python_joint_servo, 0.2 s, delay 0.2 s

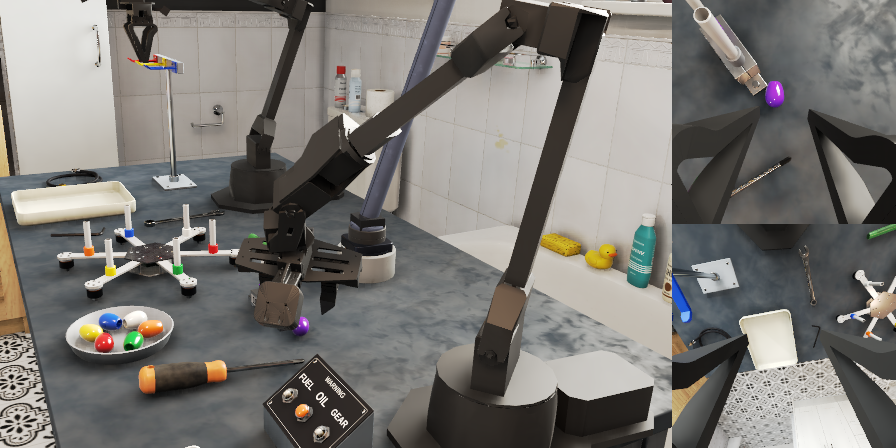R joints -1 -19 91 2 109 -1, 301 -468 323, 0 3 -100, 0 100 3, 66. L joints 45 -9 139 39 48 76, 183 213 60, -23 -42 -88, -84 54 -4, 44. Camera 451 988 452, -35 -88 -32, -93 36 3
right.servo_j([-0.019, -0.340, 1.585, 0.035, 1.896, -0.012])
right.gripper.move(0.066)
left.servo_j([0.789, -0.156, 2.434, 0.677, 0.830, 1.324])
left.gripper.move(0.044)

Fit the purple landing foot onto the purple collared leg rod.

left.servo_j([0.809, -0.114, 2.444, 0.729, 0.769, 1.301])
